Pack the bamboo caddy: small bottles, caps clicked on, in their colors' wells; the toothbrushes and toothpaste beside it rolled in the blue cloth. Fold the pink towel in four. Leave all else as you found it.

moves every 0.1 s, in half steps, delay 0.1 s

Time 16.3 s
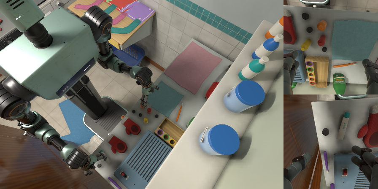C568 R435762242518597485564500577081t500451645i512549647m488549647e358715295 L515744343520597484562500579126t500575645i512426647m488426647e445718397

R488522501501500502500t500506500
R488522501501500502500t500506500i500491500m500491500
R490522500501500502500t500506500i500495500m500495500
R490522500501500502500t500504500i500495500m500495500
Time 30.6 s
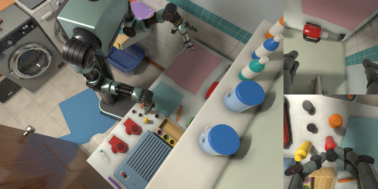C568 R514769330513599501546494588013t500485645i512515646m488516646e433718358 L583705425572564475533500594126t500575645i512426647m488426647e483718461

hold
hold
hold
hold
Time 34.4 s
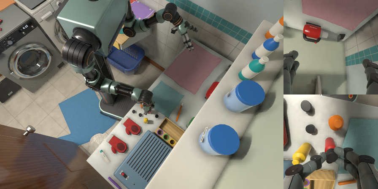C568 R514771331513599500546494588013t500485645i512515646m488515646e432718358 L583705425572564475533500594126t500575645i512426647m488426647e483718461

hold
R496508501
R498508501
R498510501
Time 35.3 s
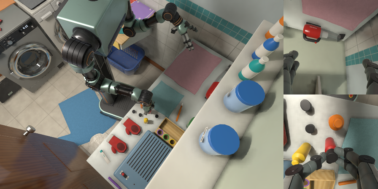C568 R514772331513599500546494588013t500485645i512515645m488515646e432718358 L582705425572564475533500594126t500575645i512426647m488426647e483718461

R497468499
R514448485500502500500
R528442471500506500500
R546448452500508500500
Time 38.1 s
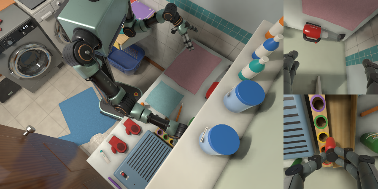C568 R557758278512599497567494574013t500485645i512515646m488515646e479698316 L583705424572564475533500594126t500575645i512426647m488426647e483718461

R499496503
L498504501
Re504508499 L498510501e502510499
Re501516497 L497514503e504518501
Re501522497 L499518503e506524500
Re502522495 L498522501e504526499
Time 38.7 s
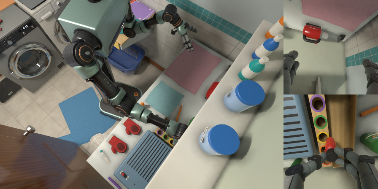C568 R557758278512599497567494574013t500485645i512515646m488515646e478700316 L582707425572564475533500594126t500575645i512426647m488426647e482720461

R498496501e502526495 L498528501e503530497
Re502530495 L496532501e502534499
Re504532494 L497536503e504538499
Re506532494 L499536503e504540499
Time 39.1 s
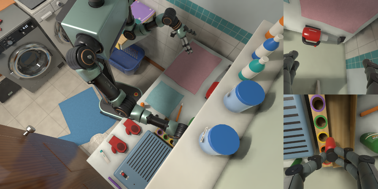C568 R557758278512599497567494574013t500485645i512515646m488515646e478706315 L583714424572564475533500594126t500575645i512426647m488426647e482727461

Re506532494 L498540501e504540499
Re506532494 L498542501e502540499
Re508532493 L498542501e500542500
Re508532493 L499540503e502540499
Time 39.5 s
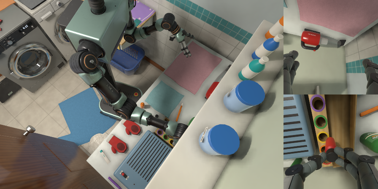C568 R557758278512599497567494574013t500485645i512515646m488515646e479714314 L583723424572564475533500594126t500575645i512426647m488426647e482735461

Re509532495 L499542503e502542499
Re511532494 L498540501e502542499
Re511530494 L496538501e504542499
Re511528494 L496534501e506540498
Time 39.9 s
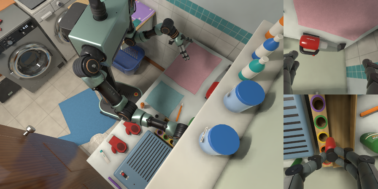C568 R557758278512599497567494574013t500485645i512515646m488515646e480721313 L583732424572564475533500594126t500575645i512426647m488426647e482744461

Re509524495 L499530503e506536498
R498498501e509520495 L499526503e504530499
Re508516497 L498522501e504524499
Re506512498 L498518501e502518499
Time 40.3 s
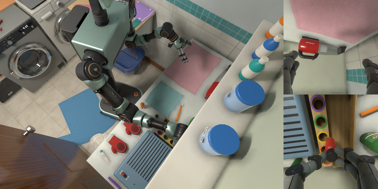C568 R557758278512599497567494574013t500485645i512515646m488515646e482727312 L583739425572564475533500594126t500575645i512426647m488426647e483752461

L498514501e502514499
R497500503 L499508503e502508499
hold
R498498501
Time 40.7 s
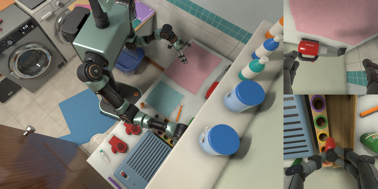C568 R557758278512599497567494574013t500485645i512515646m488515646e482729311 L583743424572564475533500594126t500575645i512426647m488426647e483755461

hold
hold
R500498500
R507498489497504499500
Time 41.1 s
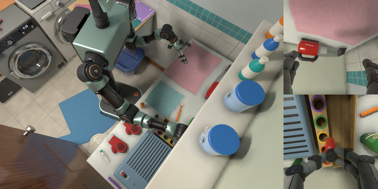C568 R557758278512599497567494574013t500485645i512515646m488515646e482729311 L583743425572564475533500594126t500575645i512426647m488426647e483755461

R517500475497508497500
R526502461494510494500
R535504449491512493500
R540508445494510496500
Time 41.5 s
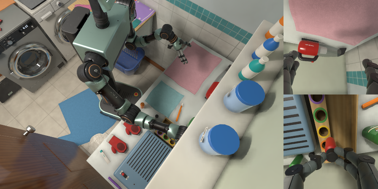C568 R561759273514599494570494571013t500485645i512515646m488515646e485726310 L583743425572564475533500594126t500575645i512426647m488426647e483755461

R540510450497504497500
R532510463
R521506476
R507502491i500488496 L496498501
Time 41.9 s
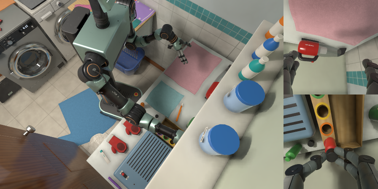C568 R569761262516598491573494568013t500485645i512515646m488515646e492716307 L583743424572564475533500594126t500575645i512426647m488426647e483755461

R500498500
hold
hold
hold
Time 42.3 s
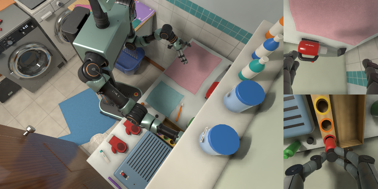C568 R570762261516598491573494568013t500485645i512515646m488515646e493714307 L582743424572564475533500594126t500575645i512426647m488426647e483755461

R498498501
R498500501501502502500
R498500501501502504500
R498500501503500503500
R498500501503500503500
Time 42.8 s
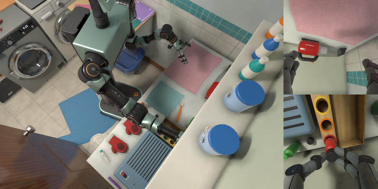C568 R570762261515599491574495567013t500485645i512515646m488515646e494712307 L582743424572564475533500594126t500575645i512426647m488426647e483755461

hold
hold
hold
hold
hold
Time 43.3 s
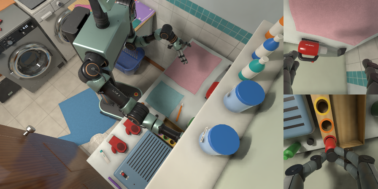C568 R571763260513599493574495567013t500485645i512515646m488515646e495710307 L583743424572564475533500594126t500575645i512426647m488426647e483755461

R496498501
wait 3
R497498503
hold
R497502503
R497504503
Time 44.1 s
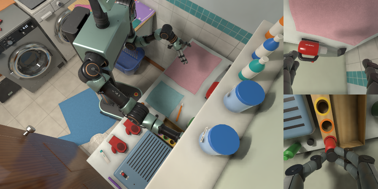C568 R570763260513599493574495567013t500485645i512515646m488515646e495711307 L583743424572564475533500594126t500575645i512426647m488426647e483755461

R497508503
R499508503
R499508503
R496508501
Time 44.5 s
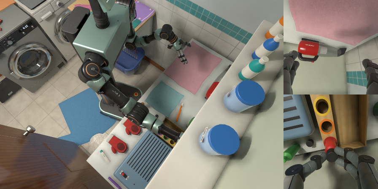C568 R570765261513599493574495567013t500485645i512515646m488515646e495711307 L583743424572564475533500594126t500575645i512426647m488426647e483755461

R496508501
R496508501
R499506503
R499508503
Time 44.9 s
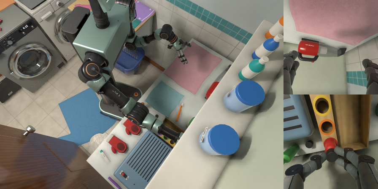C568 R570767260513599493574495567013t500485645i512515646m488515646e495711307 L583743424572564475533500594126t500575645i512426647m488426647e483755461

R499508503
R497506503
R496506501
R496508501
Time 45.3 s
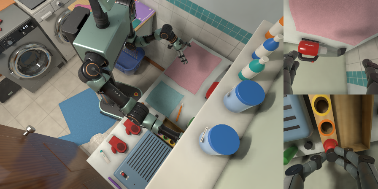C568 R570770261513599493574495567013t500485645i512515646m488515646e495711307 L583743424572564475533500594126t500575645i512426647m488426647e483755461

R496510501
R497498503
R497496503
hold
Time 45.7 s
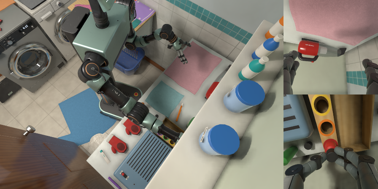C568 R570770261514599493574495567013t500485645i512515646m488515646e495711307 L582743425572564475533500594126t500575645i512426647m488426647e483755461

hold
hold
hold
Rt500515493i500489496m500487495
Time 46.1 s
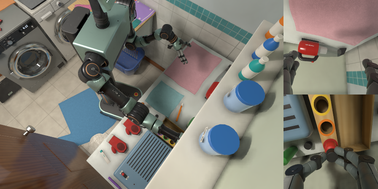C568 R570770261513599493574495567013t500485645i512515646m488515646e495711307 L582743424572564475533500594126t500575645i512426647m488426647e483755461

Rt500507497i500495498m500495498
Rt500499500i500501500m500501500
Rt500498500i500502500m500502500
Rt500497500i500503500m500503500
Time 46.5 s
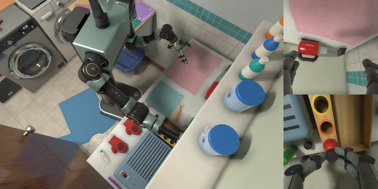C568 R571770260513599493574495567016t500483645i512516646m488517646e495711307 L583743424572564475533500594126t500575645i512426647m488426647e483755461

Rt500496500i500504500m500503500
Rt500489500i500511500m500511500
Rt500488500i500512500m500512500
Rm500509500
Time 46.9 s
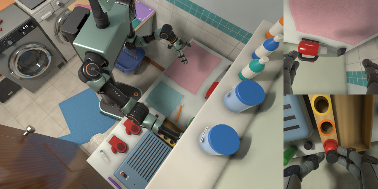C568 R570770260513599493574495567029t500476645i512523646m488523646e495711307 L583743424572564475533500594126t500575645i512426647m488426647e483755461

Ri500505500
hold
hold
R493476505496496501500
R489454506492494501500t500499500i500501500m500501500
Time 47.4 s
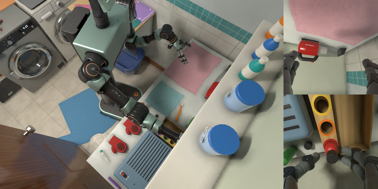C568 R570770260513599493574495567043t500469645i512530646m488529646e495711307 L583743424572564475533500594126t500575645i512426647m488426647e483755461

R483454500489494498500
R475468490488494496500t500498500i500502500m500502500
R459480468490492495500
R443488446491492493500t500498500i500502500m500502500
